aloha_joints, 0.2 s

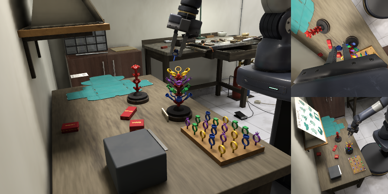R joints 14 18 105 -3 39 -69, 463 -109 1007, 28 -11 -95, -80 53 -29, 21. Torso joints 521. Base. Camera 918 552 1151, -41 -84 -36, -89 46 -6
[0.244, 0.323, 1.833, -0.060, 0.684, -1.196, 0.19, 0.521, 0.000, 0.000, 0.000]

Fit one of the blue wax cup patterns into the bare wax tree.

[0.359, 0.479, 1.695, -0.014, 0.771, -0.913, 0.18, 0.521, 0.000, 0.000, 0.000]
